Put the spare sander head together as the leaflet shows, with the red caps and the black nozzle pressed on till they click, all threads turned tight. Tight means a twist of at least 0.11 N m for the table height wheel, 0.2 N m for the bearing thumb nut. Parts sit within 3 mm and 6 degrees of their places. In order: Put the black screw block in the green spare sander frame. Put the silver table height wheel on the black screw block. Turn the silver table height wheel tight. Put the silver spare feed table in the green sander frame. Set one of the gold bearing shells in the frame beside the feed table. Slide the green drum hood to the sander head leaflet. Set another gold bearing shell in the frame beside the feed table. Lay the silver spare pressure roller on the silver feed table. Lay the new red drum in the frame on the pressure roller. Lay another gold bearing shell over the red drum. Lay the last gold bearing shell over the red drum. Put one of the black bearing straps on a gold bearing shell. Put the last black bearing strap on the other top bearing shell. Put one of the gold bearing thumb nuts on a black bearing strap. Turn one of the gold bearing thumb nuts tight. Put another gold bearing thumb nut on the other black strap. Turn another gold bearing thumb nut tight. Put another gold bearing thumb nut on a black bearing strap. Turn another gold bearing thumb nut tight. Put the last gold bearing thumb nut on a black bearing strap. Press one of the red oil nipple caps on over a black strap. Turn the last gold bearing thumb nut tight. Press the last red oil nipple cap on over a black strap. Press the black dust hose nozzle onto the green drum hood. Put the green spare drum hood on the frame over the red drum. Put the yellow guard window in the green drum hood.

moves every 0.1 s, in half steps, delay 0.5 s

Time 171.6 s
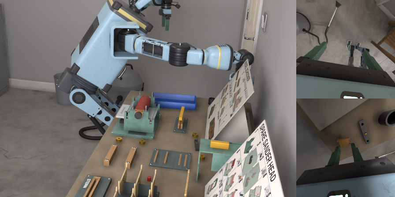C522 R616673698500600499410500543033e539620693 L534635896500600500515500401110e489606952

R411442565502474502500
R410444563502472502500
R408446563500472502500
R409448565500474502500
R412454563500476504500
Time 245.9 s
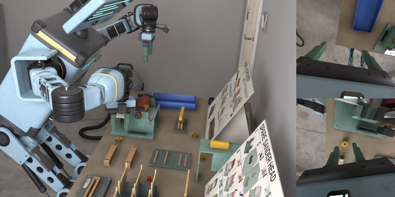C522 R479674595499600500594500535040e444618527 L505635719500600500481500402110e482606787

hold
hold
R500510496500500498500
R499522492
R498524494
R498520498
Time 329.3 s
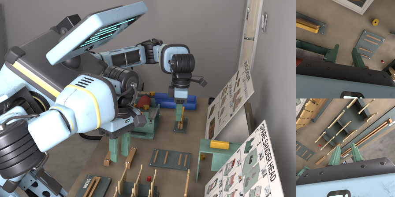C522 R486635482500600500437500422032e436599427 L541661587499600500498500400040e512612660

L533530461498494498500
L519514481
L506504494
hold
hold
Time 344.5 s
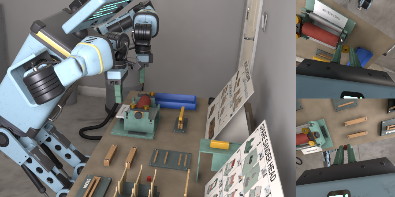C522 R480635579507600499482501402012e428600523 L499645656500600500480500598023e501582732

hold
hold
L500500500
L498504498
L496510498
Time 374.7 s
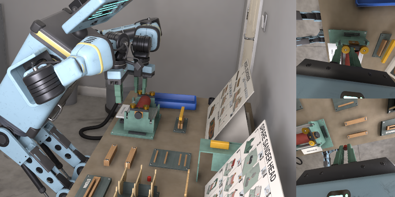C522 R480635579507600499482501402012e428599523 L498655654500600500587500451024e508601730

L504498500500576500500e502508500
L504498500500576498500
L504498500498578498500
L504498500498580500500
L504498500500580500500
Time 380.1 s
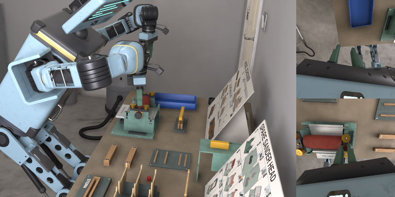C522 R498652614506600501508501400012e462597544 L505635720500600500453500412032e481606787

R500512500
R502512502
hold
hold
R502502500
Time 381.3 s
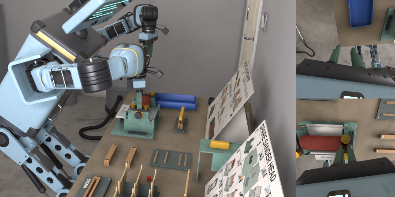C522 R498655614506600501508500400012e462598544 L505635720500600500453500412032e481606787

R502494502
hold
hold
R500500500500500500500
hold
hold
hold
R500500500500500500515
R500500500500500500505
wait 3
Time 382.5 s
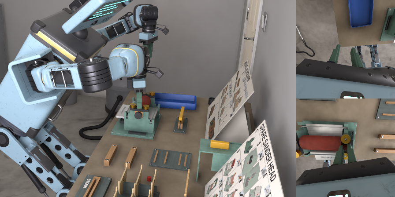C522 R498655614506600501508500400012e462598544 L505635720500600500453500412032e481606787

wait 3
R500468496500502498500
R501442484500508498512
R508462441500526494500
R514498397499546490500e436512443
R519522376499554488500e425520437
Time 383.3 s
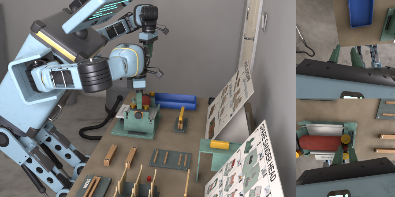C522 R498655614506600501508500400017e462598544 L505635720500600500453500412032e481606787

R519530374497554488500
R517536376495554488500
R515540377493554488500
R515544377493554488500e446528470
R515546377491554491500
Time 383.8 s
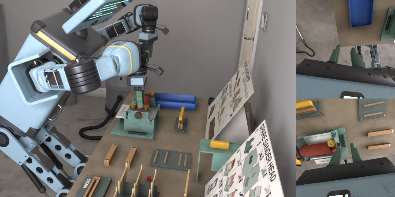C522 R501649595513599498478501402029e449598533 L505635719500600500453500412032e481606787

R515546379489554491500
R513550381489554493500
R512550391489550493500
R509550403492544495500e494518496
R507544431492534497500e502508500
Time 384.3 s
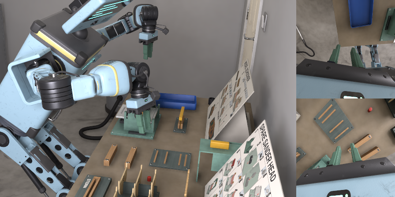C522 R505660561518597484433500426029e434607523 L505635720500600500453500412032e481606787

R505534458494524496500
R505520480496512498500
hold
hold
hold
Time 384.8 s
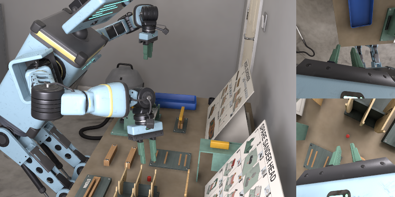C522 R508674534512594470408500461029e430613521 L505635720500600500453500412032e481606787

hold
R499514492502502500500
R499528484
R501534482
R503530488
R502518494
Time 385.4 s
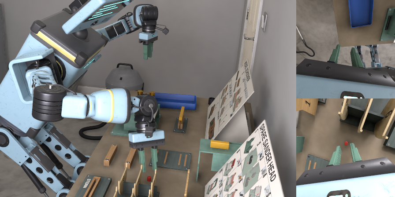C522 R508676531511594467406500466029e431614521 L505635720500600500453500412032e481606787

hold
R500502500
hold
R500502500500500500471
hold
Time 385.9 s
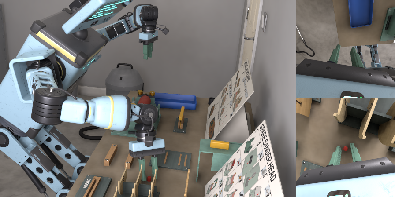C522 R509683528511594468406500467029e431616521 L505635720500600500453500412032e481606787

hold
hold
hold
hold
R500470504500496500500
R499436514500492500500
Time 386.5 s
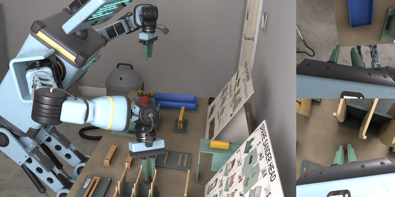C522 R509683528511594468406500467012e431616521 L505635720500600500453500412032e481606787

R499416544500486500500e496468502
R499416574500478500500
R499426598500472500500
R498442612500470502500
R499452618500472502500e544470521
R499456622500472500500e548462527
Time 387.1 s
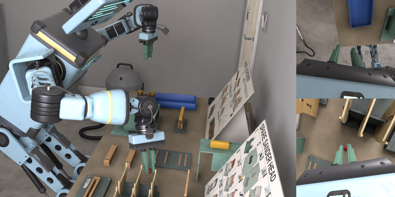C522 R508672532514594469408501461012e430613521 L505635719500600500453500412032e481606787

R497462623500472500500e553462532
R497468625502472500500e559466540
R497470627502472500500e564468545
R497472627502470502500e566466555
R497476627500470502500e567466561
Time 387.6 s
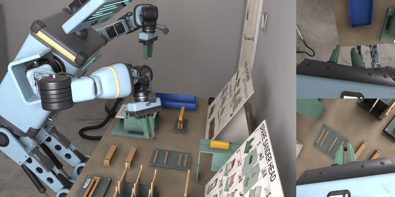C522 R508654566522594473423500436012e439604526 L505635720500600500453500412032e481606787

R498480629500472500500e567468569
R496484629502472500500e564472575
R496484629502472500500e560476582
R497488627500472500500e559482588
R497494627500472500500e553484592
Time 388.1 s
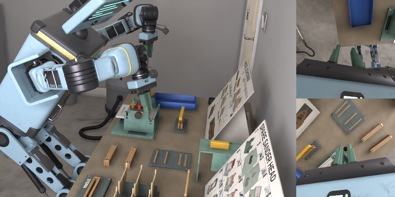C522 R507647597528594480441500419012e456595540 L505635720500600500453500412032e481606787

R497500625502472500500e545486595
R496506613502474500500
R496516585502480500500
R498524556502486500500
R500524528500492500500
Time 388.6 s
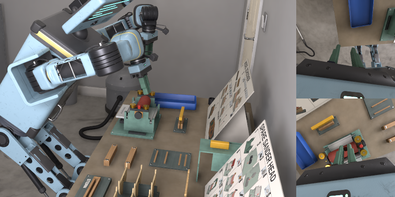C522 R505644636532594488467500406012e473588564 L505635720500600500453500412032e481606787

R501522508500496500500
R500514500
hold
hold
R502490500500508504500
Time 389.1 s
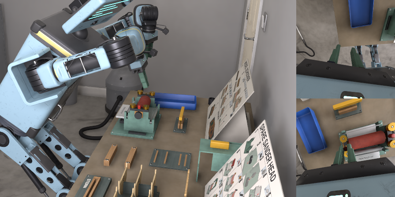C522 R505648653533594493480500402012e480589580 L505635720500600500453500412032e481606787

R502482498503516508500
R504488498505524512500
R504502496507530514500
R504508498505528514500
R502510498505520510500
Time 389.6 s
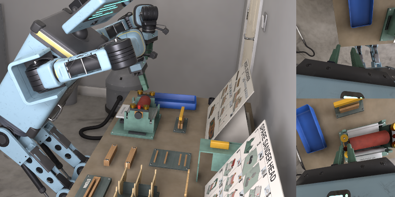C522 R505649653532594493479500402012e480590580 L505635720500600500453500412032e481606787

R500514498e500500502
R500516498e500500502
R500510500500500500500
hold
hold
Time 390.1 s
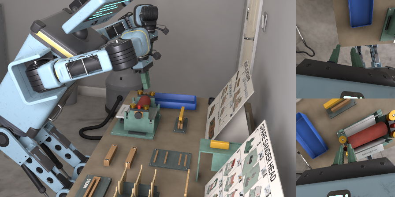C522 R506649652519598492457501410012e481592581 L505635720500600500453500412032e481606787

hold
R500502500
R498508502
R498512502
R500512500
R500510500
R500510500
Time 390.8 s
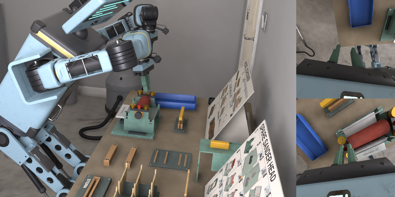C522 R506651652519598492456501410012e481592581 L505635720500600500453500412032e481606787

R500510500
R500512502
R500512502
R500512500
R500514500
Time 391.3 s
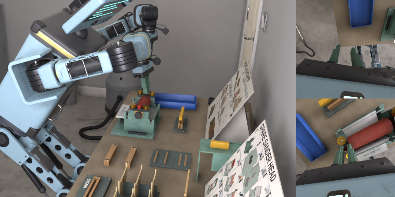C522 R506654652519598492456501410012e482594581 L505635720500600500453500412032e481606787

hold
R502500500500500500500
R500500500500500502500
hold
hold
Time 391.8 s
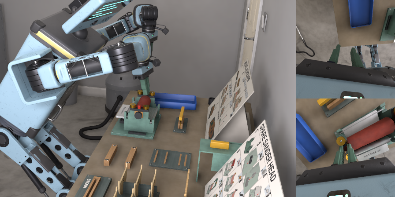C522 R506655652520598492456501410012e482594581 L505635720500600500453500412032e481606787

hold
hold
hold
R500504500
R500506500
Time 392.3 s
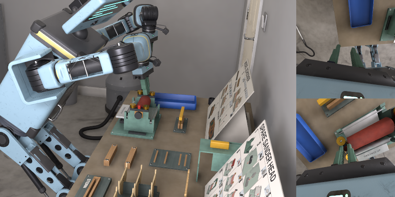C522 R505655652519598492456501410012e482595581 L505635720500600500453500412032e481606787

R500506500500500502500
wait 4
R498508500
hold
R498506502
R500506502
R502506502
R502506500
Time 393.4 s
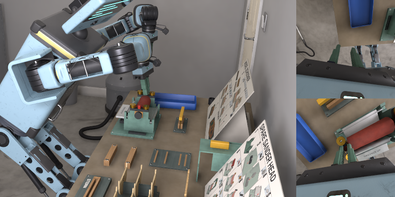C522 R505655652519598492456501410012e482595581 L505635720500600500453500412032e481606787

hold
R502506498
hold
R500508496
hold
R498506496
R496506496
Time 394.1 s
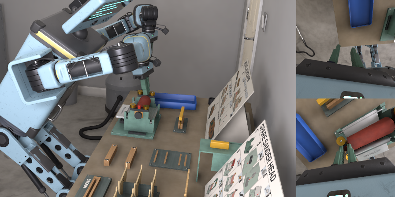C522 R506655652519598492456501410012e482595581 L505635720500600500453500412032e481606787

R496506498
hold
R494508500
R494506502
R496506504
R498506506
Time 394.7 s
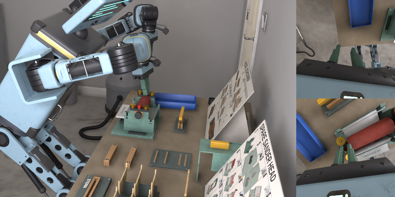C522 R505655652519598492456501410012e482595580 L505635720500600500453500412032e481606787

R498508504
R500508504502500500500
R500510502500500500500
R500512500
R500500500
hold
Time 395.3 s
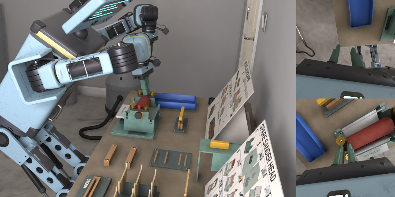C522 R505655652519598491456501410012e482595581 L505635719500600500453500412032e481606787

hold
hold
hold
hold
R500498502
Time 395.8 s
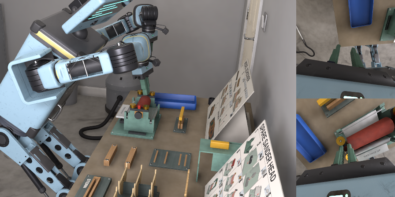C522 R505655652519598491456500410012e482595581 L505635720500600500453500412032e481606787

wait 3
R500498500500500500514
R500498500500500500505
hold
R500500500
hold
hold
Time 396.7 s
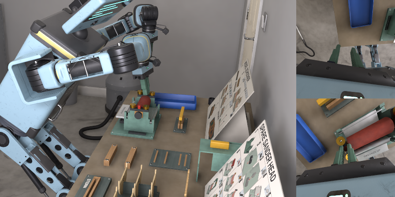C522 R505655652519598491456500410018e482595581 L505635720500600500453500412032e481606787

R496474500
R490448495
R479440459502500504500
R470446420504500506500
R466458396505500508500e452490399
R464468390503500510500e444496396
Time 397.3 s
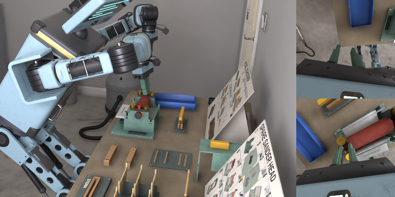C522 R505651652519598491456500410017e482594581 L505635720500600500453500412032e481606787

R464472390503500510500e436504396
R462476389503502510500
R461480387503502510500
R461482385503500510500
R461484387503500510500
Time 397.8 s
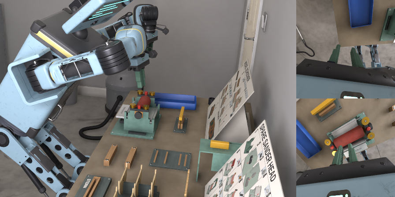C522 R497639632514599494456501410017e471590560 L505635719500600500453500412032e481606787

R464488388503500510500e408526429
R466494396503500508500
R469500408503500508500
R477510432
R487514455500500504500
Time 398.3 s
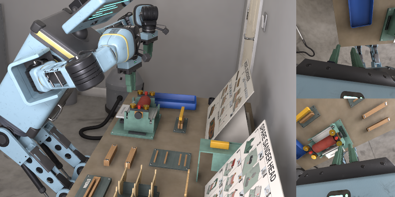C522 R487634601506600498456501410017e451596535 L505635720500600500453500412032e481606787

R492510479
R498504494
hold
hold
B504498500
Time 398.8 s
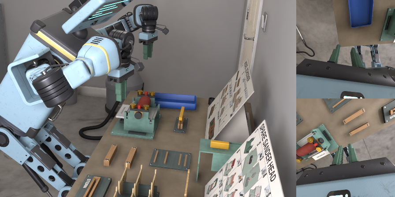C522 R480634580501600501456501410017e432603524 L505635720500600500453500412032e481606787

B515494499
B529488499
B541483498
B548481498
B548481498
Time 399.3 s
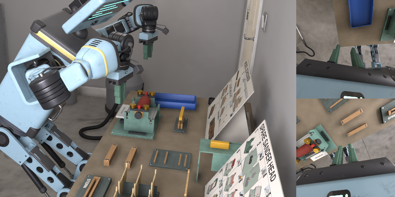C522 R480635579501600500456501410017e432604523 L505635719500600500453500412032e481606787

B541483499
B530488499
B515494499
hold
hold
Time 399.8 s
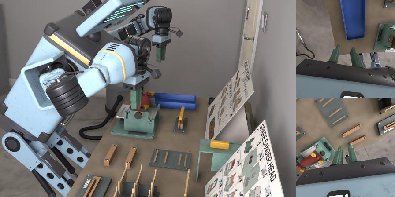C522 R502635564500600500455501411017e451604510 L528635705500600500452500412032e502606774

hold
hold
hold
hold
hold
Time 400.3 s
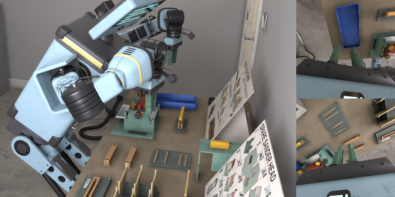C522 R506635561501600500455501411017e458604506 L532635701500600500452500412032e509606769

L528518498500488500516
L560536496500474500500
L584552496500464500500
L600562495500458500500
L606568494500454500500e532516470
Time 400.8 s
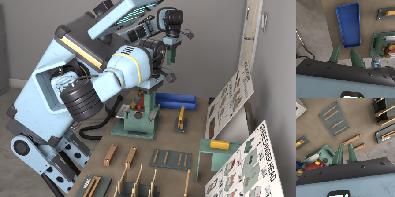C522 R506635561501600500455501411017e458604506 L533635701500600500452500412032e509606769

L608570492500454498500
L608570494500454498500
L606572494500454498500
L596570495500456498500
L584564494500462498500
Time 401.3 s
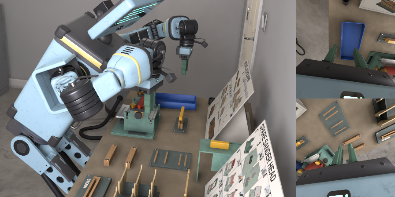C522 R507635561501600500455501411017e458604506 L558651700499600500488500401048e516611763

L562552495500470496500
L540540497500480496500
L520522501500490498500
L506508500
hold
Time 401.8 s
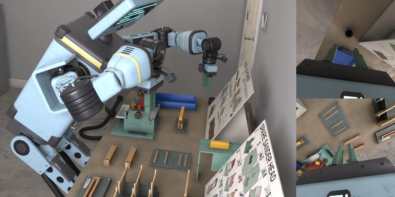C522 R507635561501600500455501411017e458604506 L583669699499600500527501404048e526618751

hold
hold
hold
L498518504500498500500
L497536508
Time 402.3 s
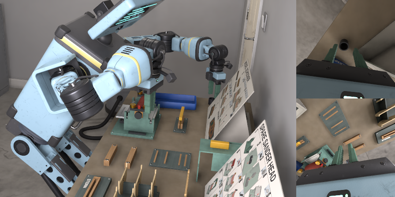C522 R507635561501600500455501411017e458604506 L587673699500600500533500406048e528620748

L497542508
L500534504500500498500
L500520500
L500508500
hold
hold
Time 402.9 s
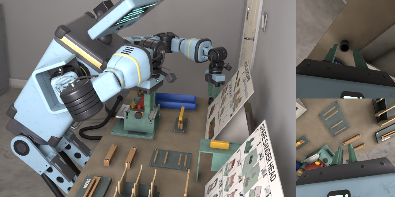C522 R507635561501600500455501411017e458604506 L586678700500600500534500406048e528623749

L500500500500500500472
hold
hold
hold
hold
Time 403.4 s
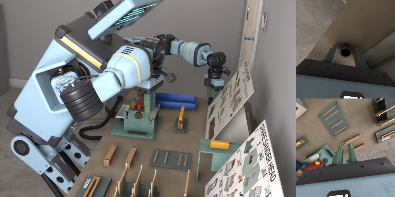C522 R507635561501600500455501411017e458604506 L586682700501600500534500406048e527624749

hold
R529502486500518500540 L494472500e498480504
R560502469500538500540 L482442499
R587504453500554500540 L456424501
R602504446500564500537 L430422501
R610506444500570500500e548492523 L418420504
R612508442498572500500e552488528 L412422503
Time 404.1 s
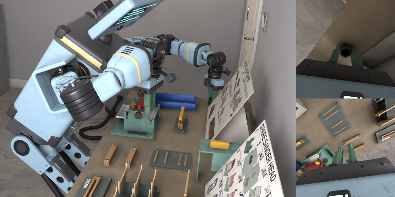C522 R507635561501600500454501411018e459604506 L586682700501600500534500406032e527623749

R612510442498570498500 L408424503
R612512444498570498500 L406426503
R602516446498564498500 L406428503
R591518453498558498500 L406430503e472468522
R568522465498546498500e545498539 L412438503
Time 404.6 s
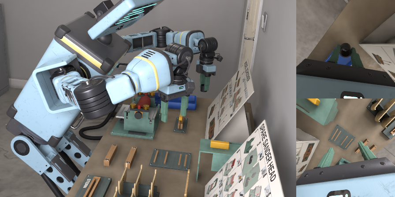C522 R533636547499600501413500450076e471602511 L570661701502600500534500406032e520614759

R544522477498532498500e532500528 L422448502
R523512488500516498500 L436464501
L454482501
L476494500
R500500500498500498500
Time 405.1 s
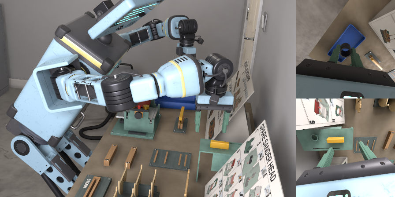C522 R560640534499600501400499507076e487603523 L545641701502600500534500406032e512607767

L500500500
hold
R500502500
R500516502
R500534502502500500500
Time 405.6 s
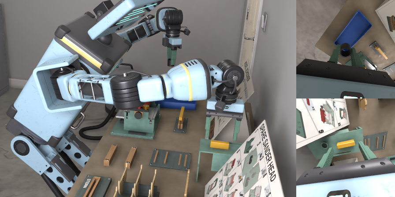C522 R564642532500600500402500518076e489603525 L533635701501600500534500406032e509605769

R500540500
R500534500
R498520500
hold
hold
